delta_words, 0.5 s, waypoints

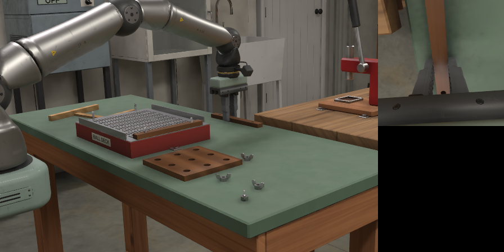R 106 354 1541, 0 100 0, -78 0 -63, 19. Base. Camera 369, -1 24 97, 100 5 0

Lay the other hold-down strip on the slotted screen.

R left 8 up 34 near 2 ccw 2 close 19 B500500500
